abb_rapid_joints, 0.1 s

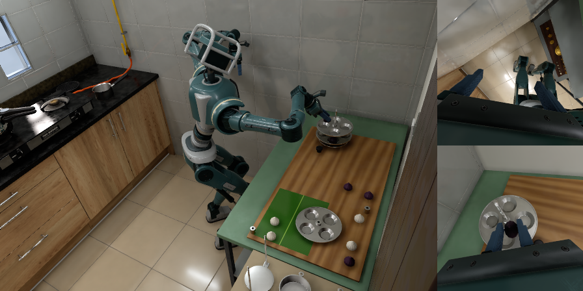R joints 100 56 -96 118 -128 84 84, 535 -271 175, 66 -24 -71, -34 -94 0, 28. L joints 13 116 21 133 132 -96 47, 251 299 267, 0 0 -100, 0 -100 0, 110. Torso joints 294. Base. Camera -265 -1489 1143, 15 78 -61, 95 -27 -12
T_ROB_R: MoveAbsJ [100.2,55.9,-95.6,117.8,-128.2,84.1,84.3], vmax, fine, tool0;
T_ROB_R: g_MoveTo 28.2;
T_ROB_L: MoveAbsJ [13.2,116.0,20.8,132.6,132.2,-95.6,46.6], vmax, fine, tool0;
T_ROB_L: g_MoveTo 110.0;
Set_torso [294.0];
Set_base [0.0,0.0,0.0];

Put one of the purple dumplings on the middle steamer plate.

T_ROB_R: MoveAbsJ [99.8,43.3,-95.3,109.9,-127.5,92.0,93.5], vmax, fine, tool0;
T_ROB_R: g_MoveTo 26.5;
Set_base [-0.2,-0.1,0.0];
